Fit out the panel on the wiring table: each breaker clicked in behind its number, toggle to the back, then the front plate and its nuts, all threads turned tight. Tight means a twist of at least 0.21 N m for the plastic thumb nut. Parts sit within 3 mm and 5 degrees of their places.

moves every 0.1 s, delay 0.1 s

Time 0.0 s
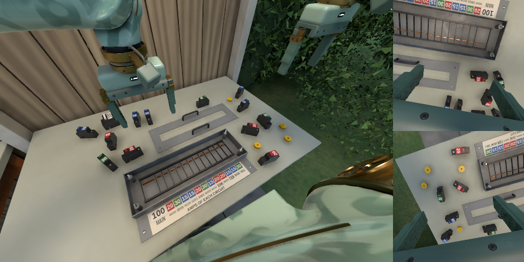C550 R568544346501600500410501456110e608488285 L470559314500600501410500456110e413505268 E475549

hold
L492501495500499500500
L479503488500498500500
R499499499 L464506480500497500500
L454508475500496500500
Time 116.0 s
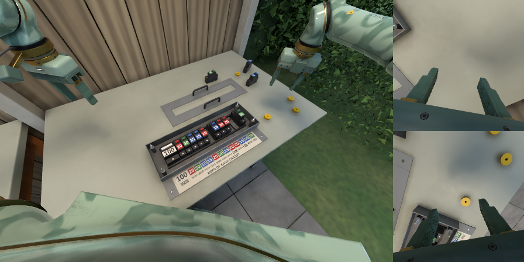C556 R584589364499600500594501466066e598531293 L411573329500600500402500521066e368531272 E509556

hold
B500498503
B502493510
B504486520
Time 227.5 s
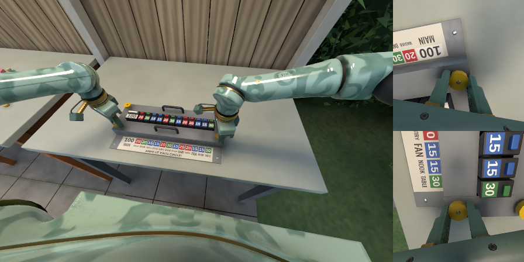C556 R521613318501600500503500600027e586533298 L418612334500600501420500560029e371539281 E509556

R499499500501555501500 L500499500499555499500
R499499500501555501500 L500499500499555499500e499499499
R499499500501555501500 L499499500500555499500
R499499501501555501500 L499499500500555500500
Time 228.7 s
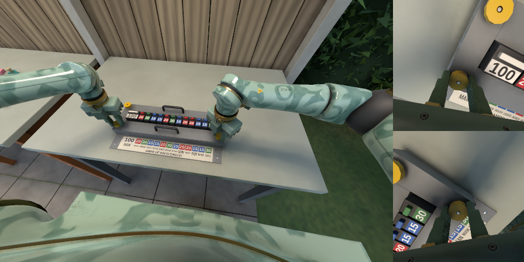C556 R521613318500600500556500417027e589551296 L418612334500600500600500498029e371541280 E509556

R501499500501555500500 L499498500499555499500
R501499500500552500500e499519495 L499498500500552499500
R501499499500531500500 L499498500500531499500
R501499499501511500500 L500498500500511500500
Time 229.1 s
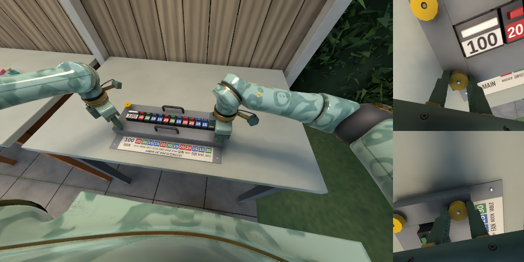C556 R521613318500600500483500401027e589558295 L418612334500600500571500430029e371542280 E509556

hold
hold
R501499499500476500511 L500498500500476500510
R501499499500453500500 L500498500501453500500
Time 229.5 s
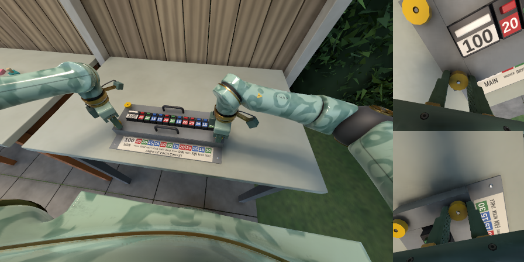C556 R521613318500600500483500401027e589560294 L418612334500600500571500430029e371542280 E509556

R501499499500445500500 L500499500500446501500e500495501
R501500499500444500500 L500500499500445501500
R500500500500444500500 L500499500500445501500
R500499500500445500500 L500500499500445500500
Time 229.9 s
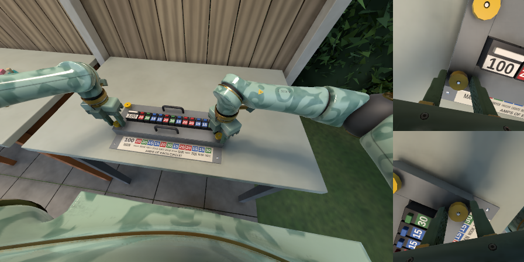C556 R521613318500600500561500421038e590553296 L418612334500600500600500505039e371541280 E509556

R500499499501446500500 L500500499500445500500
R500499499501446500500 L500499499500445501500
R500499499500445500500 L500499500500445501500e501496502
R500499500500445499500 L501499500500445501500
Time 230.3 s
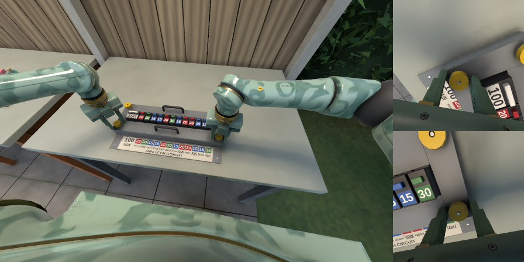C556 R521613318500600500600500492038e589546297 L418611334500600500563500577039e371541280 E509556

R500499500500445499500 L500499500500445501500
R500499500500446500500 L500500499501445501500
R501500500500445500500 L500500499501445500500
R501500499500445500500 L500499499500445500500
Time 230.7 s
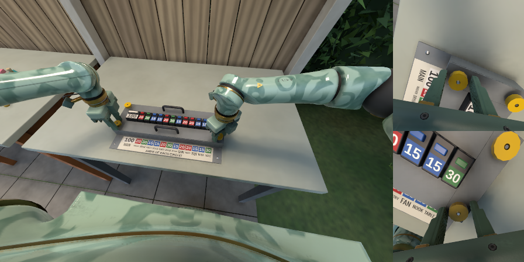C556 R521613318500600500573500569038e588539298 L418612334500600500485500599039e371540281 E509556

R500499500500445500500 L500499500500445500500e501495502
R500499500500445500500 L500499500500446501500
R500499500500445499500 L500499500500445501500
R500499500500445499500 L501500499500444500500
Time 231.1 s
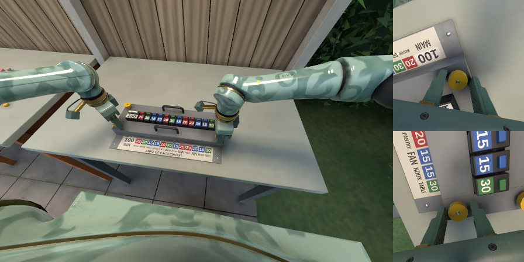C556 R521613318500600500497500600038e587534298 L417611334500600500417500555039e371538281 E509556

R500499500500445500500 L500500499500444500500
R500499499500445500500 L500499499500445500500
R500499499500445500500 L500499500500446501500
R500499500500445499500 L500500500500445501500e501495502
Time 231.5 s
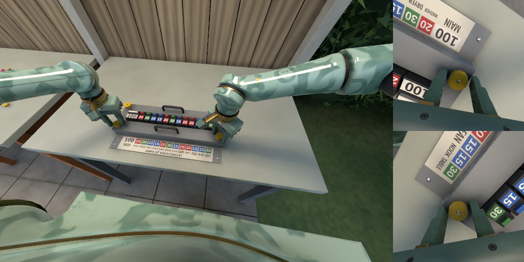C556 R521613318500600500424500565038e585529299 L418611334500600500403500474039e371538281 E509556

R500500500500446499500 L500500500500445501500
R500500500500453500484 L500499499501453500484
R500499499500492500500 L500499499501492500500
R501499499500533500500 L500499499500533500500
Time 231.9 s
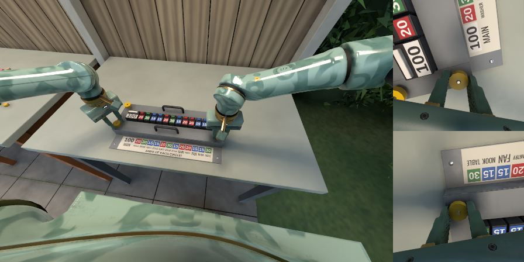C556 R521613318500600500400500501027e583525299 L417611334500600500442500418029e372537281 E509556

R500499499500551500500 L500499499500551499500
R500499499500555500494 L500499499500555499492
R500499499500556501500 L500499499500556500500
R500499499500555501500 L500499499500555500500e500500500
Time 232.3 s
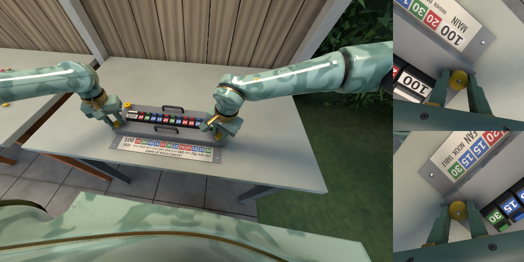C557 R521613318501600500428500569027e584528299 L417611334500600500402500480029e371538280 E509556

R500499499500556501500 L500499499500555499500
R499499499500555501500 L500499499499555499500
R499499500501555501500 L500499499499555499500
R499499500501554501500 L500499499500555499500
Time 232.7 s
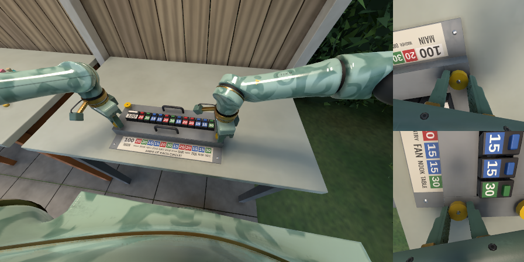C556 R521613318501600499504500600027e586532299 L418612334500600500420500560029e371539281 E509556

R499499500501555501500 L499499499500555499500
R499499500501555501500e506516498 L499499499499555499500e500499500
R499499500501554501500 L499499500499555500500
R500499500501555501500 L499499500500555500500
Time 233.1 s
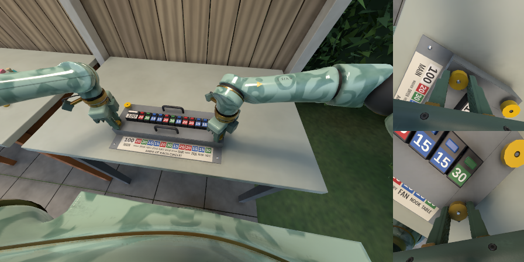C556 R521613318500600499577500564027e588538298 L418611334500600500491500600029e371540280 E509556

R500499501501555500500 L499499500500554500500
R500499501500555500500 L499498500499555500500
R500499501500555500500 L499498500499555500500
R500499501501555500500 L499498500500555500500
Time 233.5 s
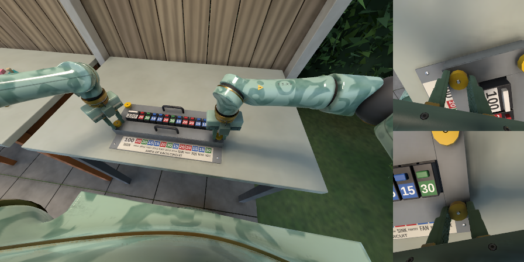C556 R521613318500600500599500486027e589544297 L418612334500600500568500573029e371541280 E509556

R500499500501555500500 L499498500500555500500e500498500
R500499500501555500500 L499498500500555499500
R501499500500555500500 L499498500500555499500
R501499500500554501500 L499498500500555499500
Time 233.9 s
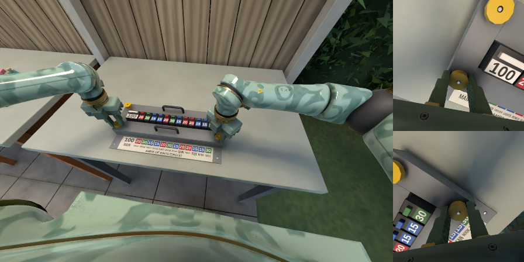C556 R521613318500600500556500417027e589551296 L418612334500600500600500499029e371541280 E509556

R501499500500555501500 L499498500500555499500
R501499500500552500500 L500498500500551499500
R501499499500532500500 L500498500500532500500
L500498500500511500500
